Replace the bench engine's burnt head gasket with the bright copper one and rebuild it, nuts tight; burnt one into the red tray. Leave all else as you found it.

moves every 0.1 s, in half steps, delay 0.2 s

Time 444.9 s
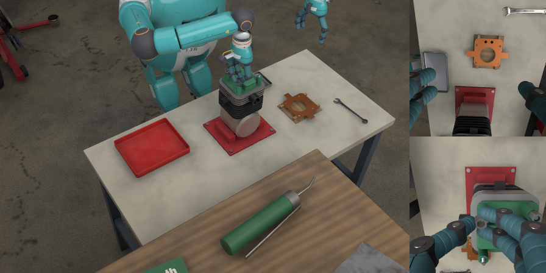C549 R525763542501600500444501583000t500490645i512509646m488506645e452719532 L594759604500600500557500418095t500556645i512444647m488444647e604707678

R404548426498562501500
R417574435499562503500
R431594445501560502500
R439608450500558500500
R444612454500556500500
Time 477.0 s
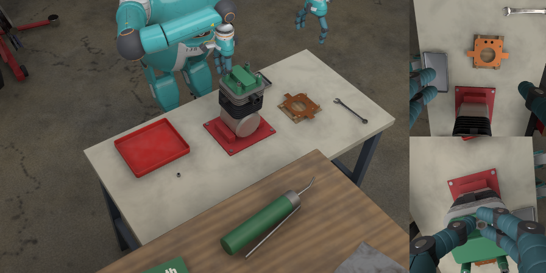C549 R514763552500600501464500593000t500491645i512506646m488510646e445718531 L595759604500600500557500418095t500556645i512444647m488444647e604707678

R439528390498552501500e427508501
R443550397498552501500
R451574411500550500500
R457598421500550500500
R462606430498548501500
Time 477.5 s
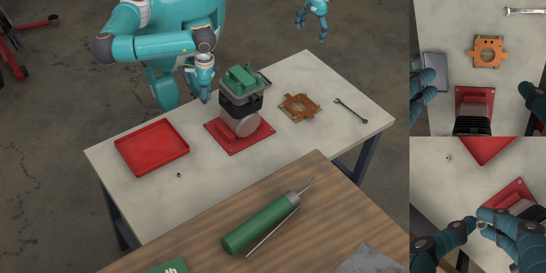C549 R498771524500600501508499600000t500491645i512506646m488510646e426722530 L594759604500600500557500418095t500556645i512444647m488444647e604707678

R464608433498548501500
R465610435500548500500t500510496i500493497m500492497e483540498
R465612435500548500500t500511495m500491497e490538499
R468614440499546498500i500492496m500491496e498542497
R472614447497546499500t500512494
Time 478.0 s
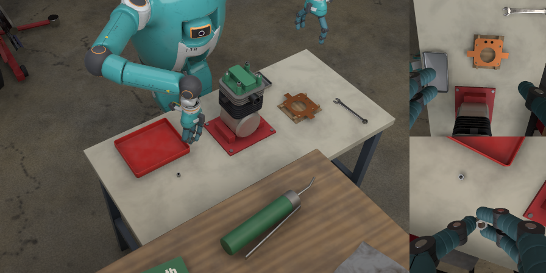C549 R488800505500600501551499586000t500491645i512506646m488510646e418733529 L594759604500600500557500418095t500556645i512444647m488444647e604707678

R478614462498544501500m500491496
R487600473500538500500
R493580483500526500500
R495560491497516499500
R498546497t500510496i500494498m500493498
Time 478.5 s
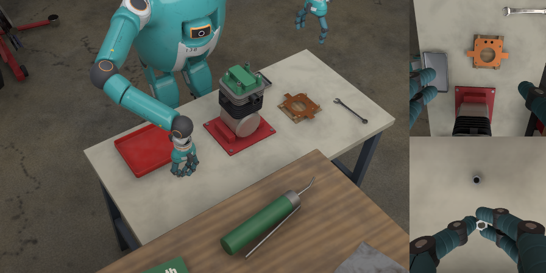C549 R482829493500600501580499560000t500491645i512506646m488509646e420746529 L594759604500600500557500418095t500556645i512444647m488444647e604707678

R500538500500502500500t500508496i500495498m500494498
R502526499
R500518500t500506497i500496498m500495498
Rt500502499i500499499m500498499
Rt500499500i500501500m500501500
